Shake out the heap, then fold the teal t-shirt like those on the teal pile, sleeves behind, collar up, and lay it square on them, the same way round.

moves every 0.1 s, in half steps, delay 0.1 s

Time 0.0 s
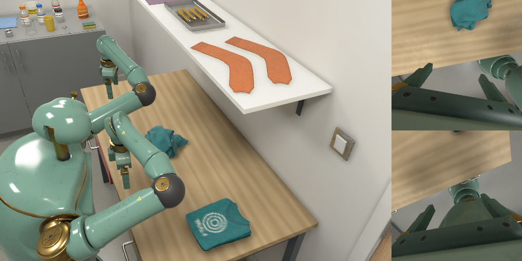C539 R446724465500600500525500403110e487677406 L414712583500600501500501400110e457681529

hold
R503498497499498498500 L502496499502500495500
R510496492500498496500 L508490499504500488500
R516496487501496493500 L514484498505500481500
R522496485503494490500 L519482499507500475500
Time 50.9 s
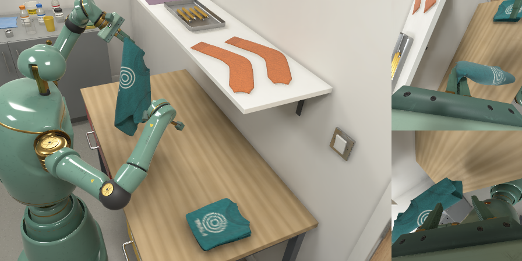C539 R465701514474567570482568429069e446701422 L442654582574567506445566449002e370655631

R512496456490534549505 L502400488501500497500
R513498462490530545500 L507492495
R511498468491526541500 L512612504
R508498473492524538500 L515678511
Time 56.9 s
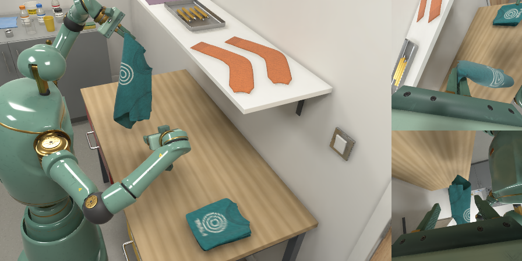C539 R473700492465550579409500460081e437703412 L444649577575566507445567449002e371651626

hold
hold
hold
hold
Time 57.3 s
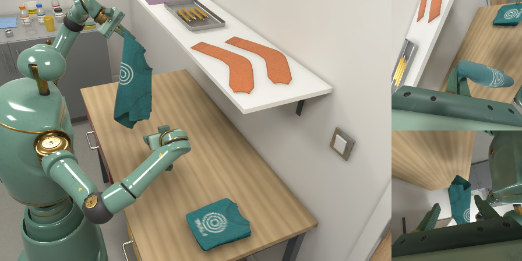C539 R473700492465550579409500460081e437703412 L444649577575566507445567449002e371651626

hold
hold
hold
hold
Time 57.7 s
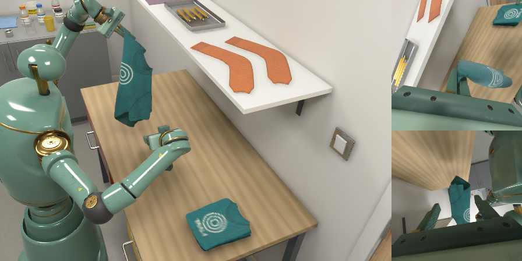C539 R473700492465550579409500460081e437703412 L444649577575566507445567449002e371651626

hold
R499504507503498501500 L497496499500508500500
R500508515506496504497 L497494497500514500500
R500510522509494507500 L496492495499520498500
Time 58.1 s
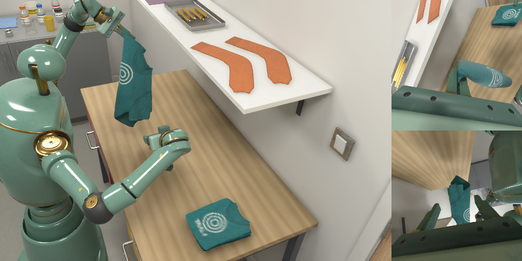C539 R473700493464549580409500459081e437704412 L443648577575567504443566451002e371651626

R500512522511494506500 L496492495499524498500
R499512524512494508500e510504509 L495490493500528500500
R499514529512492508500e511502511 L494490491500528500500
R499516530515492509500e518510517 L493490492500530500500
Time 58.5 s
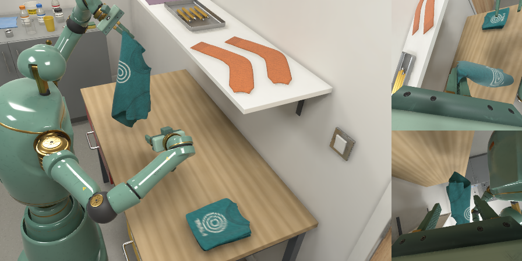C539 R473703498458540581411499454078e439705414 L443647576574566491436566462002e373655629

R500518532515492509497e518516518 L493488492500532500500
R500518532515492511500 L492488490500534500500
R500516532515492511500 L492488490499536498500
R500518532517490510500 L492488490499536498500
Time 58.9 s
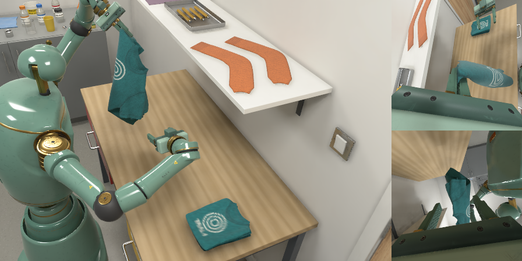C539 R473707505450528582414498449075e443708417 L441645574570566474429566478002e375659631

R501518534517490510500 L491488493500536500500
R501518534515492511500 L490488491500536500500
R500518532515492509500 L490488491500536500500
R502518532515492509497 L490488491500534500500
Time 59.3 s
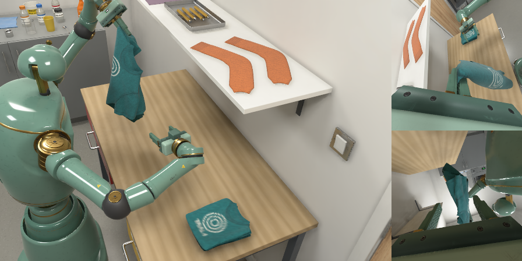C539 R474711512443515581418498443075e447712423 L440642572561566456426567497002e379663632

R501516530515492509500 L491490493500532500500
R501516530515492509500 L491490493502532499500
R501514528515492509500 L491490493500530500500
R502512525512492508500 L491490493500528500500
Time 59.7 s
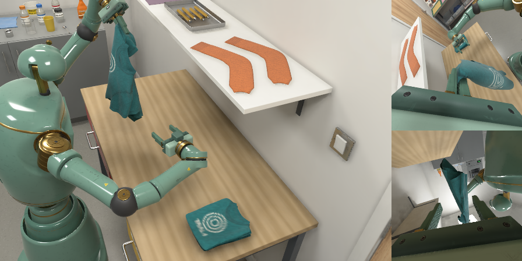C539 R474715519438502578422499438072e451717429 L438640571549566443427567515002e382664630

R500512522511494506500 L491492495500526500500
R499512520509496507500 L491492495500522500500
R500510515509496505497 L492494497500518500500
R499504509505498502497 L495496498
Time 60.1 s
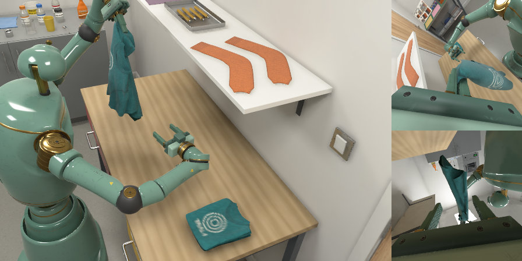C539 R475718523434493575425500434071e454722436 L437639570538566436431567527002e385664628

L496498500500504500500
R498498501
L497498499
hold
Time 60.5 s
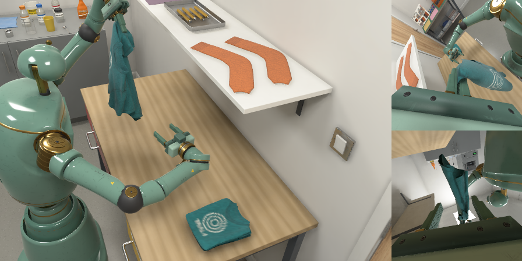C539 R475718524434492575425501434069e454723437 L436638570536566434431567529002e385664627

hold
hold
hold
hold
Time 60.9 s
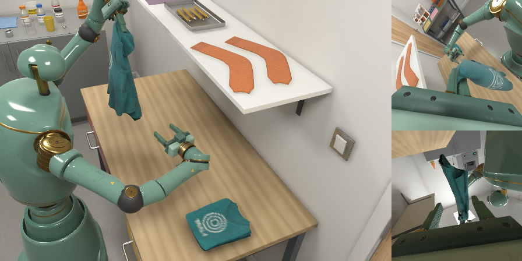C539 R475718524434492575425501434069e454723437 L436638570536566434431567529002e385664627

hold
hold
hold
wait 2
R480486510494500496500
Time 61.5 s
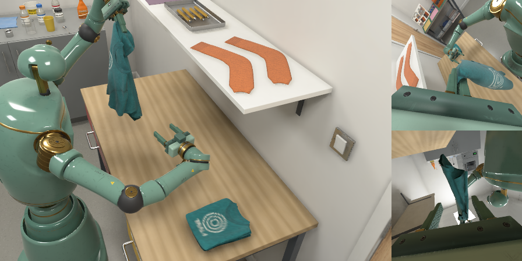C539 R475718524434492575425501434069e454723437 L436638570536566434431567529002e385664627

R460472523490500491497
R442460532486502486500e496466480
R433456538483502485500
R429452542481504484500
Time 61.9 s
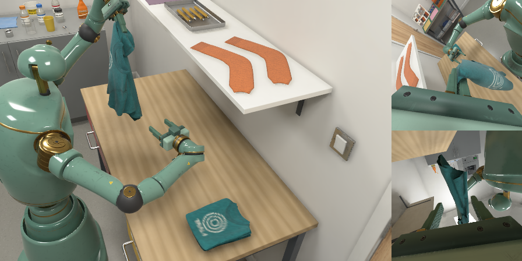C539 R468713528434500575425500434066e454719435 L436638570536566434431567529002e385664627

R425448544480504482496
R427448543480504482500
R432452539481504484500
R440458533483504485500
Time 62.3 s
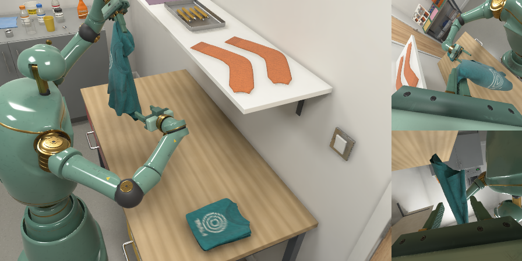C539 R453703538437518575423500436062e454711434 L436639570536566434431567529002e385664627

R451464529487502488500
R470478517
R489492505497500499497
R497498499500500500497
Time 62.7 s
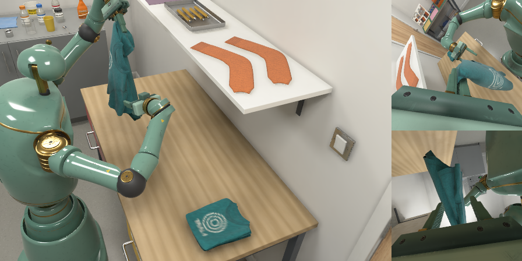C539 R444696544440531574422499437062e456704437 L436638570536566434431567529002e385664627

hold
hold
hold
hold
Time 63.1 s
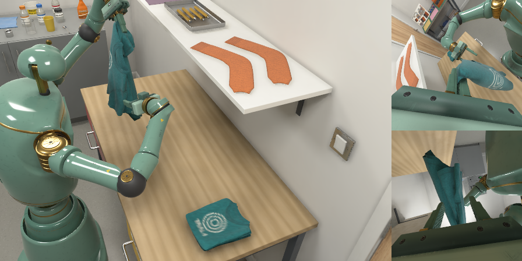C539 R443696544440531574422499437059e456704437 L436638570536566434431567529002e385664627

hold
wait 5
R482508520500500500497e504494509
R465516540500500500494
R457516548
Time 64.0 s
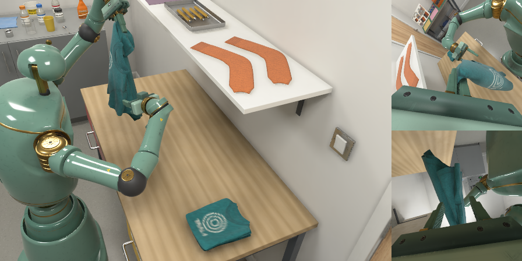C539 R441697546440530574422499437059e456703438 L436638569536566434431567529002e385664627

R459516543500500500490
R467514535
R470512532502500499486
R475510528
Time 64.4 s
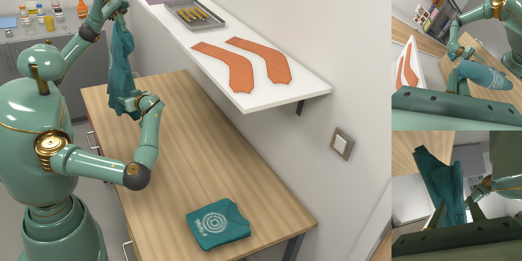C539 R434701555440531574423499437045e459704444 L436639570536566434431567529002e385664627

R479508524
R486504514
hold
hold
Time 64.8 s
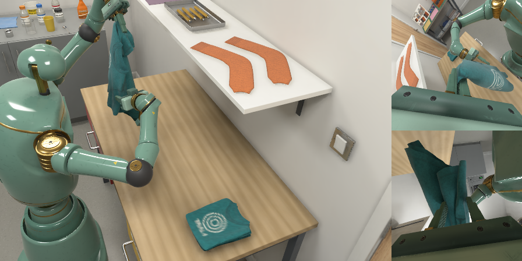C539 R430702560440530574423500437045e460704448 L436638570536566434431567529002e385664627

R499498498500502500490
R499498498500500500490
R500500500500500500495
hold
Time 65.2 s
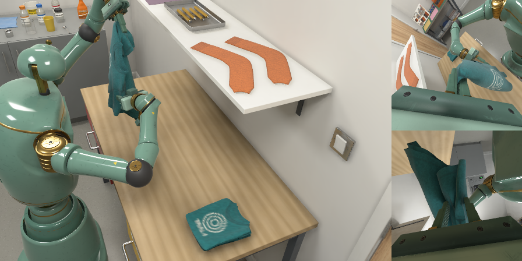C539 R430702559440530574422500437035e460704448 L436638570536566434431567529002e385664627

hold
R497498499
R497498499500500500490
R497498499500500500490
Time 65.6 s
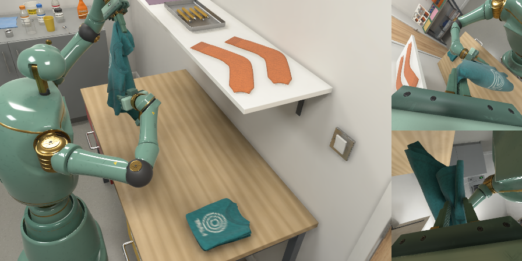C539 R430702560440530574422500437020e460704448 L436638570536566434431567529002e385664627

R499498498500500500495
hold
hold
R498500501
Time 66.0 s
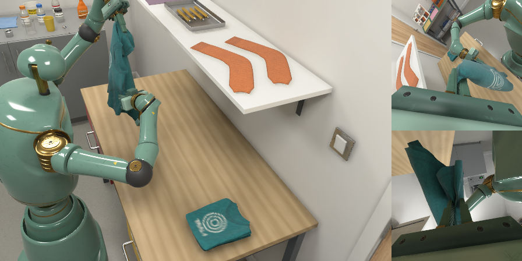C539 R430702559440530574422500437015e460704448 L436638570536566434431567529002e385664627

R498500501499500498493
R498500501499500498493
R499498498500500500495
hold
